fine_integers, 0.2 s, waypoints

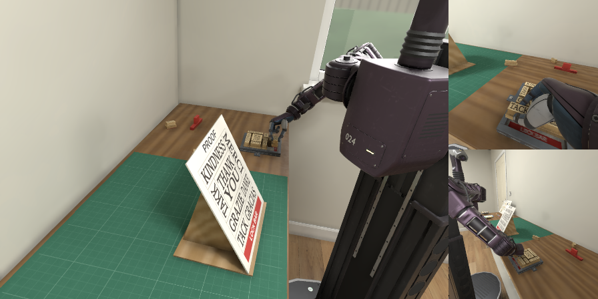R 52 -465 859, 31 49 -81, 87 -50 3, 5, tips 13 26 104, 13 51 105, 6 37 56, -8 35 50, -18 34 45. Base. Camera 610 432 1363, -31 -82 -48, -94 32 7
5239,-46452,85927,-23745,-13859,-7851,514,1261,2627,10433,1299,5134,10536,551,3668,5607,-804,3515,4991,-1807,3425,4494,0,0,0

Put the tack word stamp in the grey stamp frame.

5163,-46436,85187,-23800,-13853,-7883,0,1297,3232,10291,1403,4610,10347,541,3662,5673,-811,3488,4940,-1792,3427,4493,0,-1,-4
